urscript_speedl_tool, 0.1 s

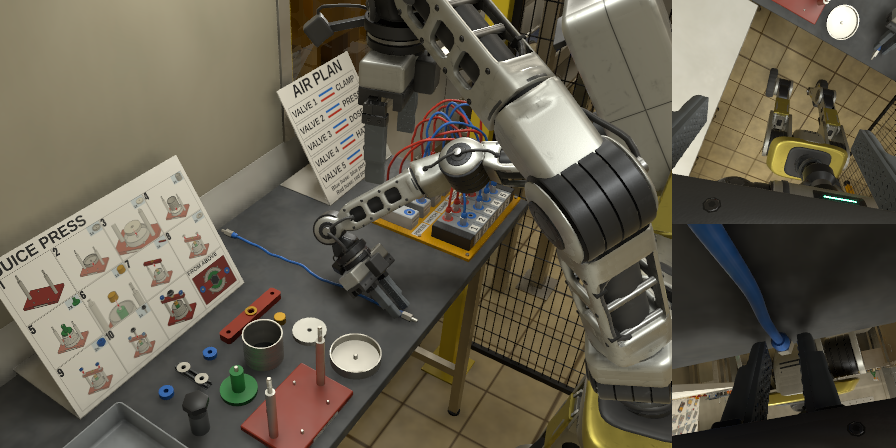R 126 932 966, 65 62 -44, 57 -1 82, 22. L 64 389 667, 0 100 0, 35 0 93, 110. Base. Camera 952, 0 60 80, 100 0 0

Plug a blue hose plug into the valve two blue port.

speedl(in_tool([0.000, 0.000, 0.000, 0.00, 0.00, 0.00]), a=5) # right
rq_move(205) # right
speedl(in_tool([0.000, 0.000, 0.000, 0.00, 0.00, 0.00]), a=5) # left
rq_move(0) # left
set_base([0.000, 0.000, 0.00])
